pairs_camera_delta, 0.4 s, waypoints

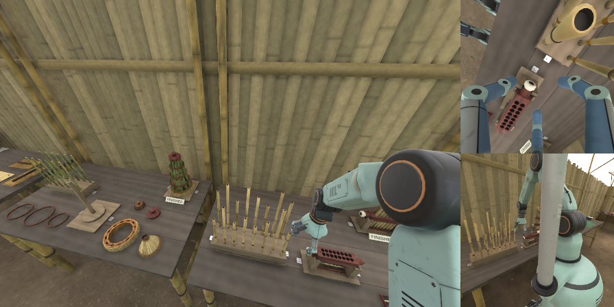R 325 369 656, -2 84 54, 19 -52 83, 76, tips 0 -46 146, 40 23 146, -40 23 146. Base. Head 11 34. Camera 854, 0 -83 -56

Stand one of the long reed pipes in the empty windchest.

position x=-6 y=-87 z=-52 rotation rx=+0.3 ry=-1.2 rz=-0.9 grip=-38 thumb thumb_x=+0 thumb_y=+20 thumb_z=-1 index index_x=-18 index_y=-10 index_z=-1 middle middle_x=+17 middle_y=-10 middle_z=-1 | base forward=+0 left=+0 turn_left=+0.0
